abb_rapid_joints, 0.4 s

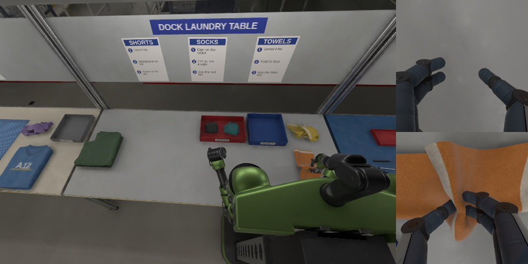R joints 25 -14 137 16 -86 159, 382 -329 77, 0 0 -100, -100 -1 0, 5, tips 0 -14 145, 12 9 146, -12 9 146. L joints 24 -9 135 32 -98 139, 395 301 89, 0 0 -100, 87 -49 0, 47, tips 0 33 146, 12 -32 147, -12 -31 147. Torso joints 577. Base. Camera -129 355 1248, 55 8 -83, 7 -100 -5
T_ROB_R: MoveAbsJ [25.1,-14.0,136.9,16.0,-85.8,158.6], vmax, fine, tool0;
T_ROB_R: g_MoveTo 5.3;
T_ROB_R: Set_thumb [0.0,-13.6,145.2];
T_ROB_R: Set_index [11.5,8.6,146.1];
T_ROB_R: Set_middle [-11.5,9.1,146.2];
T_ROB_L: MoveAbsJ [24.4,-9.1,135.0,31.6,-98.2,138.6], vmax, fine, tool0;
T_ROB_L: g_MoveTo 47.3;
T_ROB_L: Set_thumb [0.0,32.7,145.6];
T_ROB_L: Set_index [11.5,-31.8,146.7];
T_ROB_L: Set_middle [-11.5,-31.4,146.6];
Set_torso [577.3];
Set_base [0.0,0.0,0.0];

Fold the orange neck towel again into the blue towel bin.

T_ROB_R: MoveAbsJ [19.6,-2.5,140.6,16.5,-98.7,163.5], vmax, fine, tool0;
T_ROB_R: g_MoveTo 0.0;
T_ROB_R: Set_thumb [0.0,11.3,132.2];
T_ROB_R: Set_index [11.5,-10.2,137.2];
T_ROB_R: Set_middle [-11.5,-9.8,137.1];
T_ROB_L: g_MoveTo 47.5;
T_ROB_L: Set_thumb [0.0,32.5,145.6];
T_ROB_L: Set_index [11.5,-31.9,146.6];
T_ROB_L: Set_middle [-11.5,-31.3,146.6];
Set_base [0.0,0.1,0.0];
